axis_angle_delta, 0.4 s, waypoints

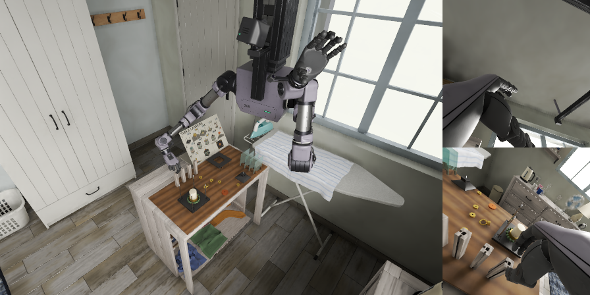R 295 -476 172, 0 0 -100, 18 98 0, 34, tips 15 22 124, 23 72 125, 5 72 125, -11 40 66, -27 38 60. L 512 331 1127, 86 44 25, 36 -18 -92, 96, tips 15 12 123, 26 -105 124, 5 -106 125, -16 -106 122, -40 -102 103. Base. Camera 1167 475 1322, -66 -43 -61, -55 84 0

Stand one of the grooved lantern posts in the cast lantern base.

right position: 0.3 0.0 -7.0; rotation: 0.05 0.01 1.00 0.5; gripper: 3.5; thumb: 0.0 0.0 0.0; index: 0.0 0.0 0.0; ring: 0.0 0.0 0.0; little: 0.0 -0.1 0.0
base: 0.0 0.0 0.0
